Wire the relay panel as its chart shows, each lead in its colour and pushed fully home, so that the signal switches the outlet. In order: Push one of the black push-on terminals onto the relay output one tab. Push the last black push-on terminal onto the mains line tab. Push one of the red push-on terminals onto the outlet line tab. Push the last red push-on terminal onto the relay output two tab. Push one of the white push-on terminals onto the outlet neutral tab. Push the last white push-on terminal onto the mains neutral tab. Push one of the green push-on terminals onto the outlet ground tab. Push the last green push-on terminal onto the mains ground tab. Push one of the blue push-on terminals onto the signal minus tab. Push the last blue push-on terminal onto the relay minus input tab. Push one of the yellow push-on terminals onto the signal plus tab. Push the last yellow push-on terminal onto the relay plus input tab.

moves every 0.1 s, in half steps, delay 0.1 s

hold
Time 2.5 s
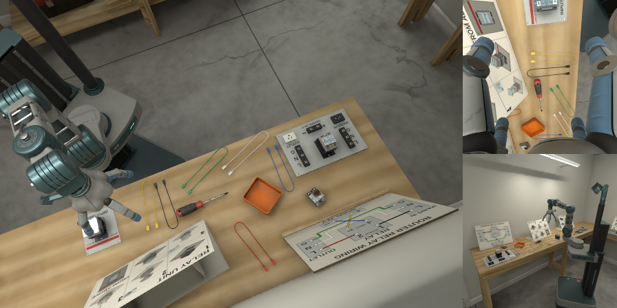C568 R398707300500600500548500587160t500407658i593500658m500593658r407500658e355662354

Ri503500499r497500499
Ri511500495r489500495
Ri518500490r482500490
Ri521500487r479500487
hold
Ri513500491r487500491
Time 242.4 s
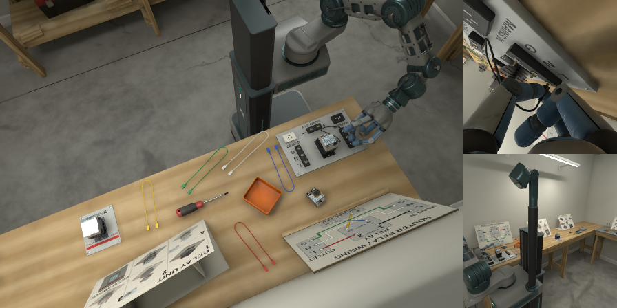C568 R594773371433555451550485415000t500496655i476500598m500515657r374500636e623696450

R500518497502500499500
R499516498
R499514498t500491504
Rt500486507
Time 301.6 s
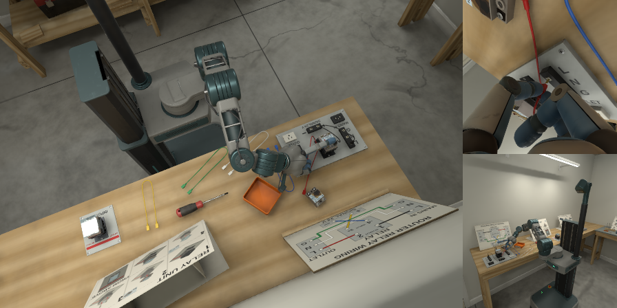C568 R549770350561573531459496591001t500493656i477500598m500513656r374500636e479693381

R500502500511494504500
hold
hold
hold
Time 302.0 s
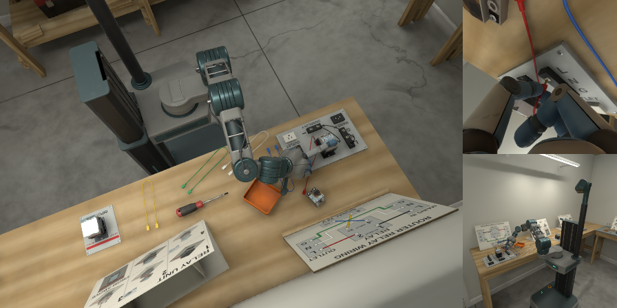C568 R549770351558573537456489589001t500493656i477500598m500513656r374500636e481695374

hold
R499502498501500502500
R499504498
R502504499501498502500
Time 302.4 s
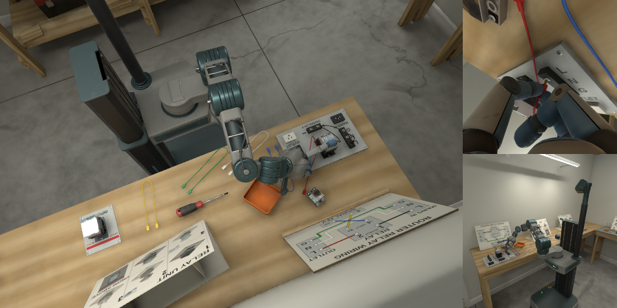C568 R549771350557573538456488589001t500493656i477500598m500513656r374500636e481695374

R500504500
R500506500
R500506500
R501508502
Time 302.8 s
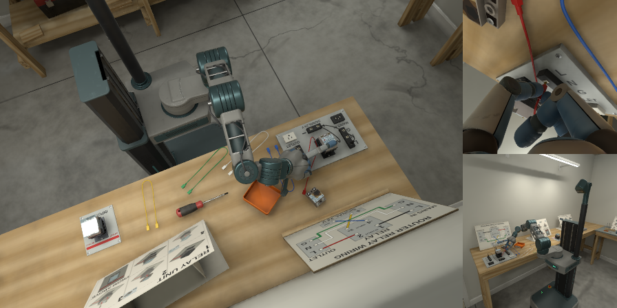C568 R548772350557573538455488589001t500494655i477500598m500514656r374500636e482696372

R501508502
hold
hold
R502506503
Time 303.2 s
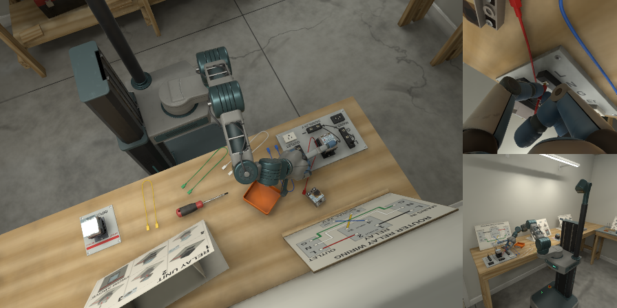C568 R548772350557573538455488589000t500494655i477500598m500514656r374500636e482696372

R505506503
R505508503
R505512503
R504514505
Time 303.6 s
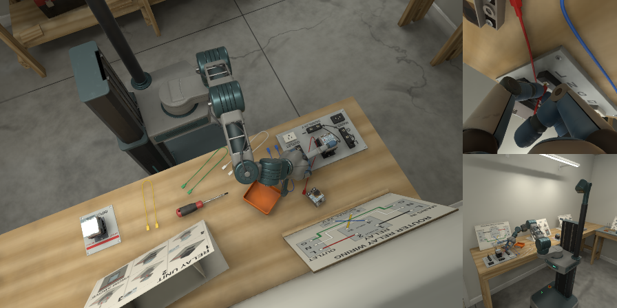C568 R549772350557573538455488589000t500495654i477500598m500514656r374500636e482696372

R504514505
hold
Rt500493505
R502504503t500489507
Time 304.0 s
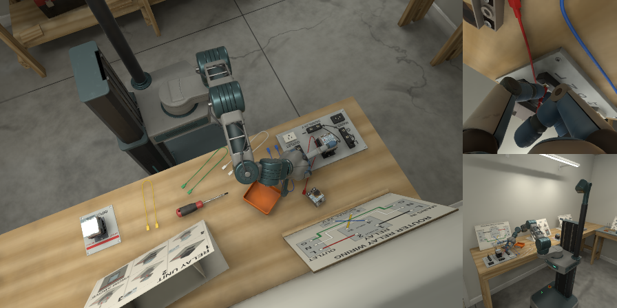C568 R549773350557573538455488589000t500496654i477500598m500515657r374500636e482697372

R502500503t500487508
Rt500491505
Rt500501500
Rt500508495
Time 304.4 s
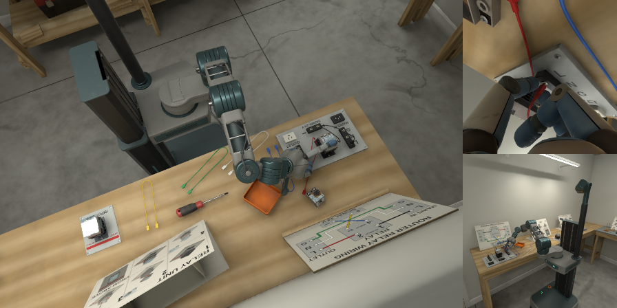C568 R549773351557573539455488588005t500484661i477500598m500509654r374500636e482697373

Rt500512492
R501500494t500511492
Rt500491499m500506500
Rt500491499m500506500
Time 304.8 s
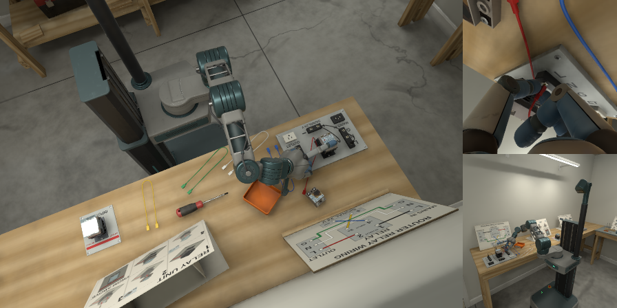C568 R549773351557573539455488589003t500489657i477500598m500510654r374500636e482697373

Rt500491499m500506500
Rt500488502m500506499
Rt500492503m500506499
Rt500497502m500507501
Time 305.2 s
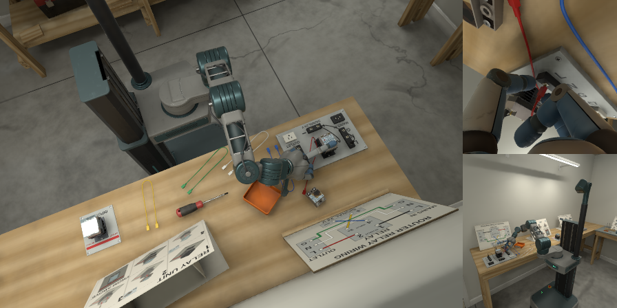C568 R549773350557573538455488589022t500476657i477500598m500517654r374500636e482697373

Rt500502500m500505503
Rt500504499m500501503
Rm500500502
Rm500500501
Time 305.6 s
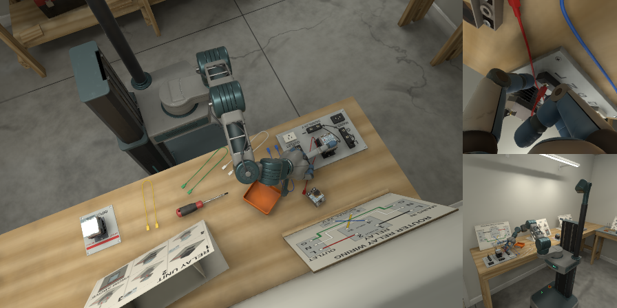C568 R549773350557573538455488589027t500477658i477500598m500522656r374500636e482697373

Rm500500501
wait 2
R500498503499506498500
R500498503497512500500
R498496504493522501500
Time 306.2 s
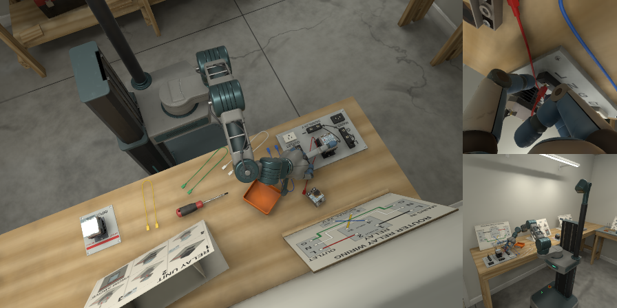C568 R549773351558573536458489590026t500477658i477500598m500522657r374500636e482696374

R497496502490530500500
R495494507489536499500
R494494505490538497500
R495494504492540496500
